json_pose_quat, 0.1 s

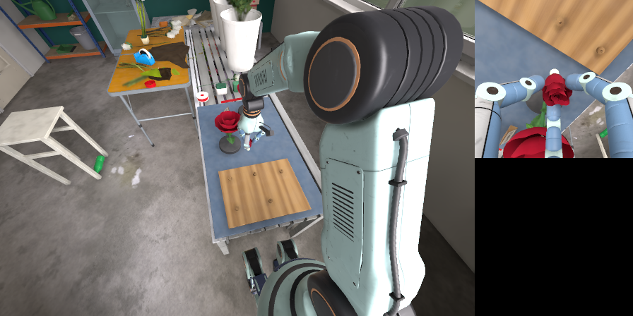R 482 44 203, 0 0 -100, -2 100 0, 29, tips 0 -21 146, 20 12 146, -20 12 146. Base. Camera 47 194 742, 56 -13 -82, -22 -97 0
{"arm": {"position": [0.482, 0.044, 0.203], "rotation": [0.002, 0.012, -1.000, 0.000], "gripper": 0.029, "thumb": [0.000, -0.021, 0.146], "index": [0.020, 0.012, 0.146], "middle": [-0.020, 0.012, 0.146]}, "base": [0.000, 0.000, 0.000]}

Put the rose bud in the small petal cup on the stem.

{"arm": {"position": [0.521, 0.059, 0.241], "gripper": 0.015, "thumb": [0.000, -0.019, 0.145], "index": [0.018, 0.011, 0.145], "middle": [-0.018, 0.011, 0.145]}}
